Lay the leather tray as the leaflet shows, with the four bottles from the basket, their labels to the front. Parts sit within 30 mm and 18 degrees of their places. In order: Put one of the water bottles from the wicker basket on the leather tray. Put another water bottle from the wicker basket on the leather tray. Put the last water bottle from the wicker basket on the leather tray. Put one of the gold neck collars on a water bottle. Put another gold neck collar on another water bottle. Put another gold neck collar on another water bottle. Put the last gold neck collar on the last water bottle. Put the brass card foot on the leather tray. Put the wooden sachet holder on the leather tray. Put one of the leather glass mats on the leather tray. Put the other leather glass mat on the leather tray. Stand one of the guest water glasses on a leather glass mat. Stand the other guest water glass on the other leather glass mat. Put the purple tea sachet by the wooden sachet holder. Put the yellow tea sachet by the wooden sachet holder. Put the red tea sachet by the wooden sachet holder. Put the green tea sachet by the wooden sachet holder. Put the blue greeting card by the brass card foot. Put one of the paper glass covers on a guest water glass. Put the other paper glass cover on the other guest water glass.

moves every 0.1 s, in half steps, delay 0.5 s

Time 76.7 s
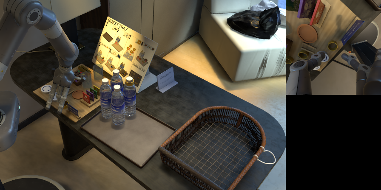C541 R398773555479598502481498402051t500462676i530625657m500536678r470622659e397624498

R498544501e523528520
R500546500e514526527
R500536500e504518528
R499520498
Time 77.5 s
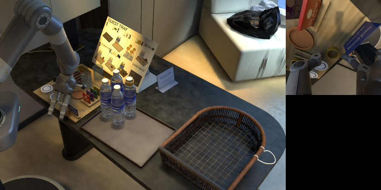C541 R398784555479598503481499402051t500462676i530625657m500536678r470622659e402630503

Rm500495500
Rt500505500m500495500
Rt500505500m500495500r500503497
Rt500505500m500495500
Rt500505500m500495500
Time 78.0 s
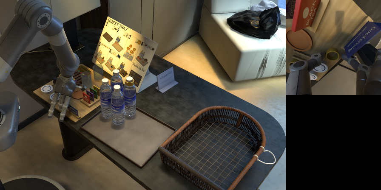C541 R398785555479598503481499402050t500462676i530625657m500535678r470622659e402632505

Rt500502500i500499501m500497499r500503497
Rt500502499i500494505m500496498r500500499
R500498500t500504499i500493506m500494498r500499501
R500476500i500492506m500495499r500499501
R502448499i500492506r500499500
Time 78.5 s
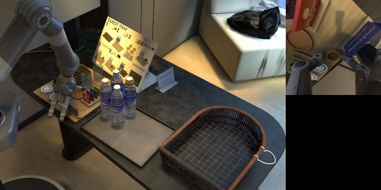C541 R398785555479598503481499402039t500467676i530625657m500530678r470621660e402632505

R508416491i500493505
R516396485
R529390472500500500500i500497502r500494504
R541394458
R557404446
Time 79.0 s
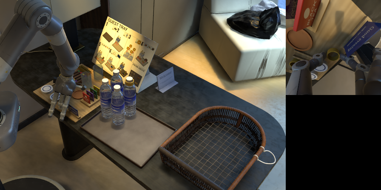C541 R398781555479598503481499402038t500468676i530617663m500529678r470618663e399628502

R569416439e469472440
R579424439
R589428442
R597432453
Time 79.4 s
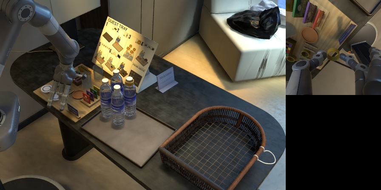C541 R403759550480598503481500402038t500468676i530611667m500529678r470614665e387615488

R603436464
R608440473
R611442477
R613446483
